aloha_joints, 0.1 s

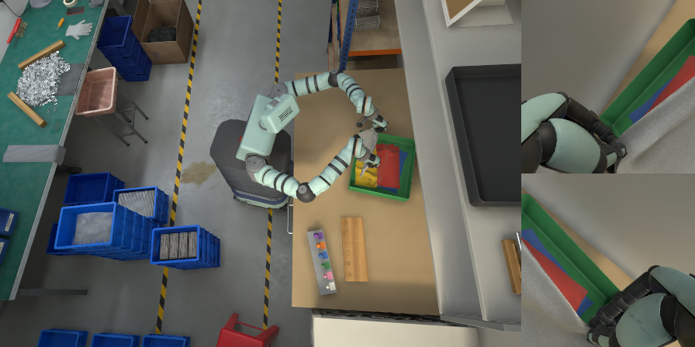R joints 124 52 -71 81 108 -103 90, 667 -90 196, 0 0 -100, 100 -1 0, 0, tips 13 31 104, 18 40 105, 3 37 104. L joints 117 49 -58 80 105 -112 89, 670 97 200, 0 1 -100, -100 1 0, 0, tips 18 -40 102, 16 -50 104, 4 -32 102. Torso joints 94. Base. Camera 492 -734 1592, -22 32 -92, 95 27 -13
[2.045, 0.858, -1.017, 1.390, 1.840, -1.957, 1.559, 0.00, 0.018, -0.040, 0.102, 0.016, -0.050, 0.104, 0.004, -0.032, 0.102, 2.166, 0.899, -1.238, 1.413, 1.888, -1.794, 1.568, 0.00, 0.013, 0.031, 0.104, 0.018, 0.040, 0.105, 0.003, 0.037, 0.104, 0.094, 0.000, 0.000, 0.000]

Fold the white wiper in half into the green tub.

[2.042, 0.875, -1.036, 1.470, 1.855, -1.970, 1.640, 0.00, 0.017, -0.063, 0.087, 0.017, -0.032, 0.096, 0.004, -0.029, 0.099, 2.152, 0.942, -1.241, 1.495, 1.891, -1.790, 1.602, 0.00, 0.017, 0.062, 0.087, 0.014, 0.018, 0.091, 0.005, 0.028, 0.098, 0.094, 0.000, 0.000, 0.000]
